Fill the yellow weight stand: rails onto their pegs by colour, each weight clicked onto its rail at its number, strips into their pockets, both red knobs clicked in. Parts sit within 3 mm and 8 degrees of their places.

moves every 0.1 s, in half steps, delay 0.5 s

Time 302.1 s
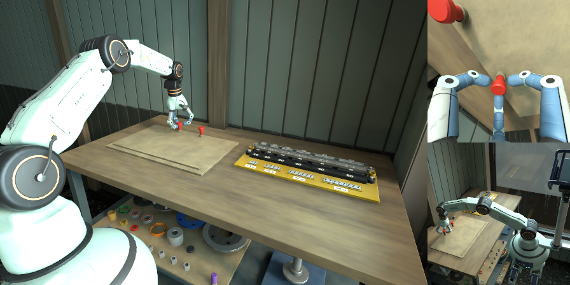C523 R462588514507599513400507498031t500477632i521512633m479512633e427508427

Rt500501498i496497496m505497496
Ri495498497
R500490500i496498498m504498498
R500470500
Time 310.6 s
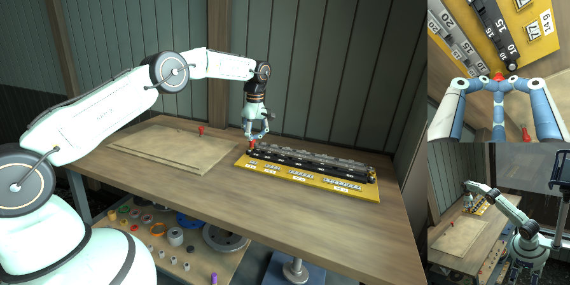C523 R538583463501600501400501497000t500493630i506503630m494503630e471517408

R415488563505500496500
R412496565506500498500
R413500564506500498500
R415500563506500498500
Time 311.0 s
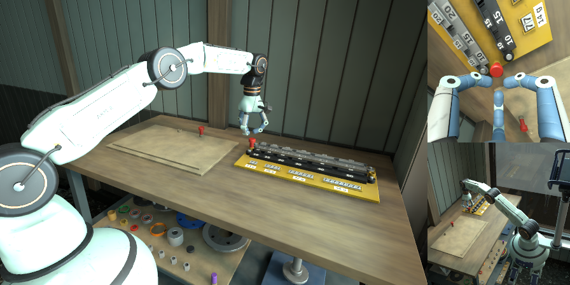C523 R535578466501600501400501497021t500480633i515509631m485509632e468514409

R413500564508500497500
R415502563508500497500
R424510556506498498500
R437522546503498498500
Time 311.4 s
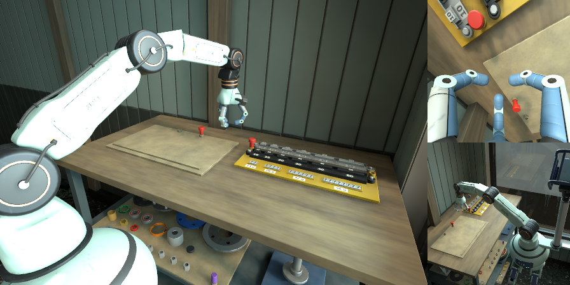C523 R514574481503600505400503497037t500473633i523513632m477513633e456505413

R461528529502500499500
R481528514503500500500
R494520505
hold
